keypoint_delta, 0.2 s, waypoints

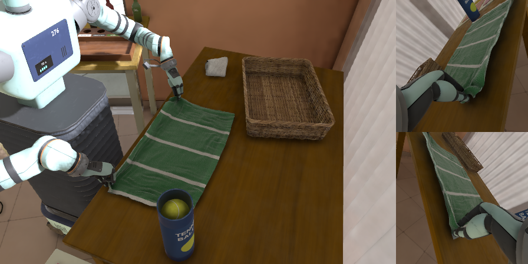R -269 703 492, 2 100 1, 98 -3 17, 0, tips 12 32 106, 15 46 106, 5 38 52. L -86 694 909, 2 100 -2, -65 2 76, 0, tips 12 -38 105, 13 -52 106, 5 -38 52. Base. Camera 1514, 0 70 71, 100 0 0

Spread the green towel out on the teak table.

R500506500494501499502501501t502519493i502481492m500500500 L501507498496500505501501499t502484494i503517494m500500500 B499500500
